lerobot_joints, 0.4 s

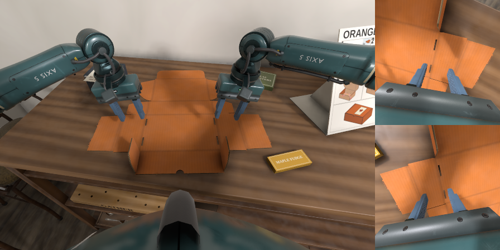R joints 89 37 -93 90 -84 80 -126, 500 -135 66, -2 16 -99, 1 99 15, 50. L joints 76 37 -73 90 -96 92 -130, 505 149 67, 0 -15 -99, 2 99 -15, 50. Torso joints 337. Base. Head -2 47. Camera 109 -3 445, 68 -2 -73, -3 -100 0
{"right_j1.pos": 89.5, "right_j2.pos": 36.6, "right_j3.pos": -93.0, "right_j4.pos": 90.5, "right_j5.pos": -84.4, "right_j6.pos": 80.0, "right_j7.pos": -126.1, "right_grip.pos": 45, "left_j1.pos": 75.7, "left_j2.pos": 36.8, "left_j3.pos": -72.9, "left_j4.pos": 90.2, "left_j5.pos": -95.8, "left_j6.pos": 91.5, "left_j7.pos": -129.6, "left_grip.pos": 46, "t1.pos": 337.3, "forward.pos": 0.0, "left.pos": 0.0, "turn_left.pos": 0.0, "pan.pos": -2.0, "tilt.pos": 47.0}

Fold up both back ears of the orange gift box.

{"right_j1.pos": 87.5, "right_j2.pos": 26.5, "right_j3.pos": -94.0, "right_j4.pos": 64.4, "right_j5.pos": -86.0, "right_j6.pos": 82.0, "right_j7.pos": -141.9, "right_grip.pos": 45, "left_j1.pos": 78.4, "left_j2.pos": 26.6, "left_j3.pos": -75.8, "left_j4.pos": 63.4, "left_j5.pos": -99.8, "left_j6.pos": 90.3, "left_j7.pos": -145.8, "left_grip.pos": 46, "t1.pos": 337.3, "forward.pos": 0.2, "left.pos": 0.0, "turn_left.pos": 0.0, "pan.pos": -2.0, "tilt.pos": 47.0}
